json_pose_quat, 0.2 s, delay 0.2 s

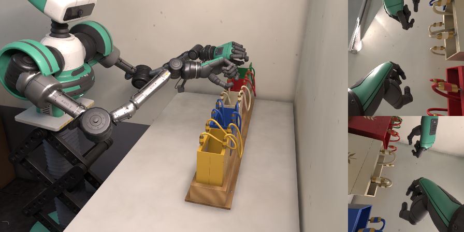R 695 52 261, 90 -24 -35, 36 88 32, 10, tips 17 29 107, 18 65 108, 6 44 74, -10 40 66, -21 39 59. L 708 283 274, 90 30 -32, -43 73 -53, 10, tips 17 -29 106, 18 -65 108, 7 -43 74, -10 -40 66, -21 -39 59. Base. Camera 798 -1056 641, -26 87 -42, 96 28 -1
{"right": {"position": [0.695, 0.052, 0.261], "rotation": [0.568, 0.248, 0.784, 0.026], "gripper": 0.010, "thumb": [0.017, 0.029, 0.107], "index": [0.018, 0.065, 0.108], "middle": [0.006, 0.044, 0.074], "ring": [-0.010, 0.040, 0.066], "little": [-0.021, 0.039, 0.059]}, "left": {"position": [0.708, 0.283, 0.274], "rotation": [0.577, -0.358, 0.729, -0.079], "gripper": 0.010, "thumb": [0.017, -0.029, 0.106], "index": [0.018, -0.065, 0.108], "middle": [0.007, -0.043, 0.074], "ring": [-0.010, -0.040, 0.066], "little": [-0.021, -0.039, 0.059]}, "base": [0.000, 0.000, 0.000]}

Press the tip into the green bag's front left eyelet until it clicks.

{"right": {"position": [0.694, 0.073, 0.262], "rotation": [0.487, 0.344, 0.795, 0.110], "index": [0.017, 0.065, 0.108], "ring": [-0.010, 0.040, 0.065]}, "left": {"position": [0.707, 0.341, 0.271], "rotation": [0.489, -0.463, 0.724, -0.149], "middle": [0.006, -0.043, 0.074], "ring": [-0.010, -0.040, 0.065]}}
